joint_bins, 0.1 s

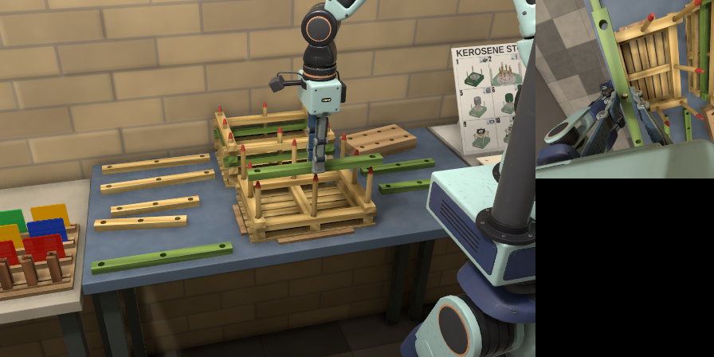R joints -27 24 26 119 -16 41 -26, 296 313 186, 0 0 -100, 100 -1 0, 23. Torso joints 399. Base. Camera -641 627 726, 84 -19 -51, -22 -97 -1

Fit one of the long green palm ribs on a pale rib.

127 130 127 129 127 126 129 0 128 128 128 128
